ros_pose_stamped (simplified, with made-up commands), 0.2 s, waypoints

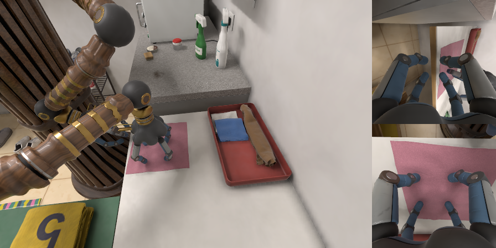R 555 -122 838, 1 1 -100, 33 94 1, 101, tips 0 -60 179, 59 0 179, -1 61 179, -60 0 179. L 369 -83 833, 72 33 -62, 11 82 56, 49, tips 0 34 179, 34 0 179, 0 -34 179, -34 0 179. Base. Camera 834 -444 1419, -26 62 -74, 94 33 -5
right_pose: {position: {x: 0.5548, y: -0.1219, z: 0.8384}, orientation: {x: 0.167, y: 0.986, z: 0.003, w: 0.002}}
right_gripper: {position: 0.1007}
right_thumb: {thumb_x: 0.0000, thumb_y: -0.0595, thumb_z: 0.1786}
right_index: {index_x: 0.0595, index_y: 0.0002, index_z: 0.1786}
right_middle: {middle_x: -0.0008, middle_y: 0.0608, middle_z: 0.1790}
right_ring: {ring_x: -0.0601, ring_y: 0.0003, ring_z: 0.1786}
left_pose: {position: {x: 0.3690, y: -0.0829, z: 0.8331}, orientation: {x: 0.162, y: 0.885, z: 0.250, w: 0.359}}
left_gripper: {position: 0.0486}
left_thumb: {thumb_x: 0.0000, thumb_y: 0.0342, thumb_z: 0.1792}
left_index: {index_x: 0.0340, index_y: -0.0001, index_z: 0.1789}
left_middle: {middle_x: -0.0001, middle_y: -0.0340, middle_z: 0.1792}
left_ring: {ring_x: -0.0344, ring_y: -0.0001, ring_z: 0.1790}
base: {forward: 0.0000, left: 0.0000, turn_left: 0.000}

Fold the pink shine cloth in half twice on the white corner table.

right_pose: {position: {x: 0.5465, y: -0.1273, z: 0.8356}, orientation: {x: 0.162, y: 0.987, z: -0.002, w: -0.001}}
right_gripper: {position: 0.1008}
right_thumb: {thumb_x: 0.0000, thumb_y: -0.0595, thumb_z: 0.1794}
right_index: {index_x: 0.0599, index_y: 0.0000, index_z: 0.1794}
right_middle: {middle_x: 0.0006, middle_y: 0.0604, middle_z: 0.1796}
right_ring: {ring_x: -0.0593, ring_y: 0.0000, ring_z: 0.1791}
left_pose: {position: {x: 0.3706, y: -0.0826, z: 0.8315}, orientation: {x: 0.163, y: 0.885, z: 0.250, w: 0.358}}
left_gripper: {position: 0.0488}
left_thumb: {thumb_x: 0.0000, thumb_y: 0.0343, thumb_z: 0.1792}
left_index: {index_x: 0.0333, index_y: -0.0001, index_z: 0.1789}
left_middle: {middle_x: -0.0001, middle_y: -0.0333, middle_z: 0.1791}
left_ring: {ring_x: -0.0336, ring_y: -0.0001, ring_z: 0.1790}
base: {forward: 0.0001, left: 0.0000, turn_left: 0.000}
